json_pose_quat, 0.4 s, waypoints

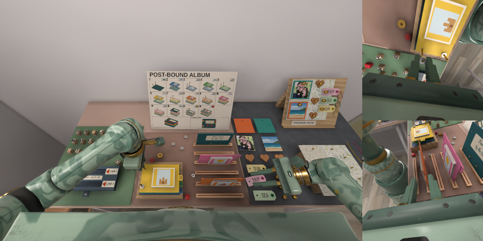R 251 -270 906, 2 87 -50, 100 0 3, 25. L 307 148 921, 0 1 -100, -100 0 0, 15. Base. Head 0 54. Camera 107 0 1472, 58 0 -81, 0 -100 0
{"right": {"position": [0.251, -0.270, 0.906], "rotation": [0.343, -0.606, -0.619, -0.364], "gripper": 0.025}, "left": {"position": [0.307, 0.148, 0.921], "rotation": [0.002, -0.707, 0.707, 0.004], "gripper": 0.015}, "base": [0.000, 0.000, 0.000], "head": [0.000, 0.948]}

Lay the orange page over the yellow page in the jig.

{"right": {"position": [0.251, -0.260, 0.900], "rotation": [0.344, -0.606, -0.618, -0.364]}, "left": {"position": [0.307, 0.149, 0.914], "gripper": 0.000}, "head": [0.002, 0.947]}
